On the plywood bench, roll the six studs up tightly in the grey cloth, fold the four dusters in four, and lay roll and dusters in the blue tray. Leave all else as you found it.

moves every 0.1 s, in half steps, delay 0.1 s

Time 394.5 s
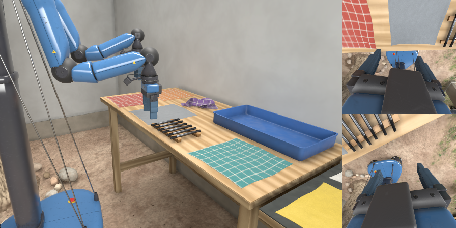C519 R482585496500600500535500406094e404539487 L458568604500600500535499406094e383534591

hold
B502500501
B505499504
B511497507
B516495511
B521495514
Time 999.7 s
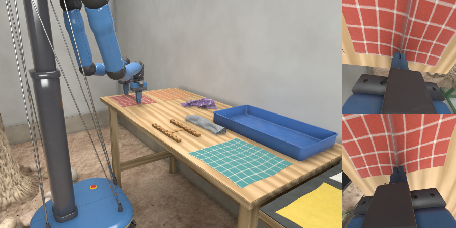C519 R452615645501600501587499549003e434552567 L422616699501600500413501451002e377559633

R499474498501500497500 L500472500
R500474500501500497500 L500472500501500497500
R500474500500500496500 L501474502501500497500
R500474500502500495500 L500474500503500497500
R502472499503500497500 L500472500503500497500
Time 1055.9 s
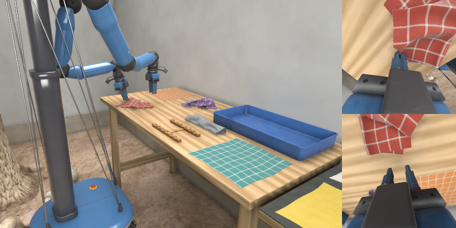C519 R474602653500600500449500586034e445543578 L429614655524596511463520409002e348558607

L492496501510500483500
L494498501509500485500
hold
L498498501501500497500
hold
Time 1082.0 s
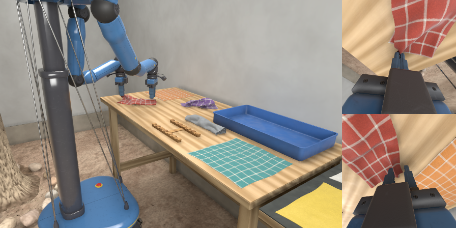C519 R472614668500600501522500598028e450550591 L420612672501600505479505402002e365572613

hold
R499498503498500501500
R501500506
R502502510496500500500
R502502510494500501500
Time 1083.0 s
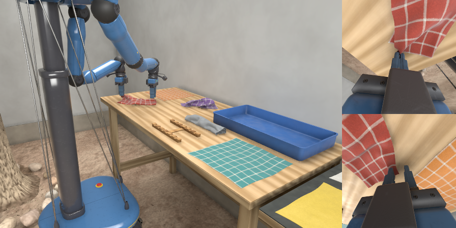C519 R473615671498600494522506597028e453542599 L420611671501600505478505402002e365572613

R500504500
R500504500
R500508500
R500508500
R500506500
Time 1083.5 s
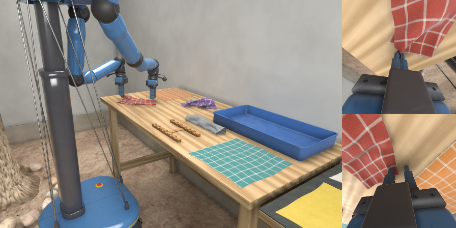C519 R473617672498600494522507597028e453540600 L420611671501600505478505402002e365572613

R500506500
R500506500
R500506500
hold
R499504498
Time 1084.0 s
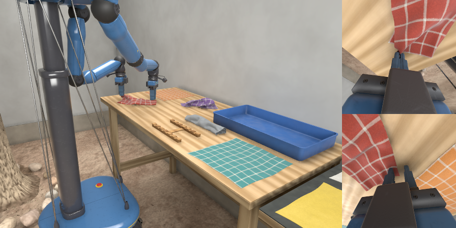C519 R473619672498600494522507597028e453540601 L420611671501600505478505402002e365572613

hold
hold
R500500500
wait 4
R502500499
hold
hold
hold
R500500500504500500500
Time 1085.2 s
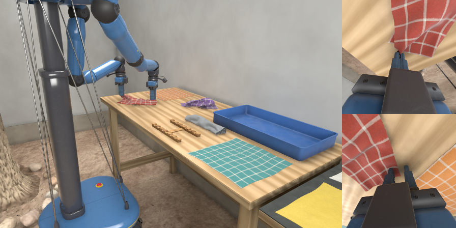C519 R473619672498600494522507597028e453540601 L420611671501600505478505402002e365572613

R500500500508500499500
R500500500506500499500
R501500502
R501500506502500499500
R502500510
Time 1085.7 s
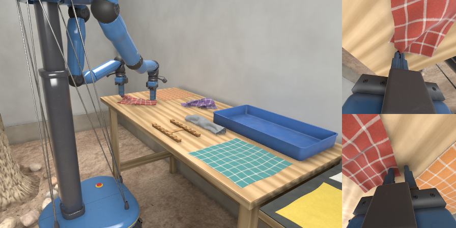C519 R473619672499600498522503598029e453543598 L420611671501600505478505402002e365572613

R503500512
R502500510
R501500508
R501500506
R501496502
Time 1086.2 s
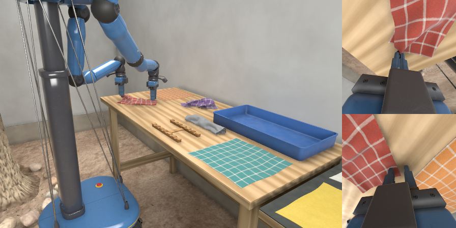C519 R474619674499600498522502598029e453539601 L420611671501600505478505402002e365572613

R500494500
R500492500
R500490500
R498494496498500501500
R499498492498500501504
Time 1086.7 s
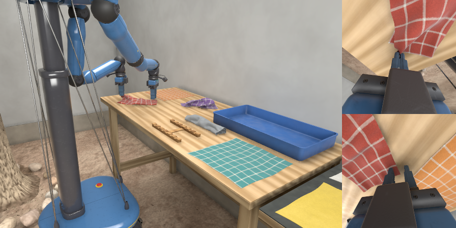C519 R474617675499600498522502598028e453540601 L420611671501600505478505402002e365572613

R498500490496500502500
R497502488496500500506
R498500490496500500500
R499502492
R499502498
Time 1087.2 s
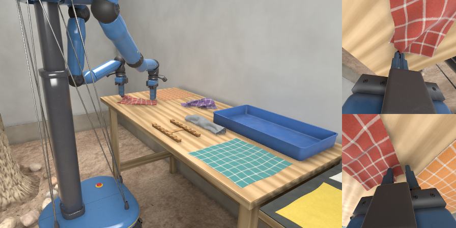C519 R473617672499600495522505598034e453541600 L420611671501600505478505402002e365572613

R499506498
R500506500
R500506500
R500504500
hold
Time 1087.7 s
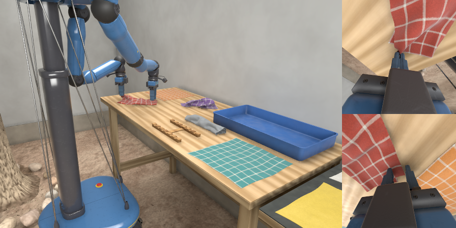C519 R473619672499600495522506597034e453540600 L420611671501600505478505402002e365572613

hold
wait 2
R499496498
R499492498
R500490500
R501492502500500500497
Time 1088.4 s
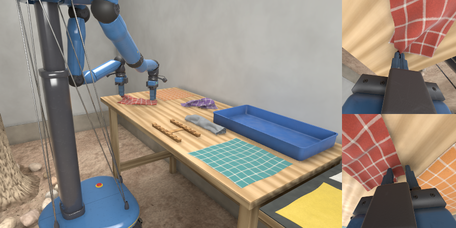C519 R473618672499600495522506597034e453541600 L420611671501600505478505402002e365572613

R501496502
R500498504500500500496
R501498506
R500500504
R501504502
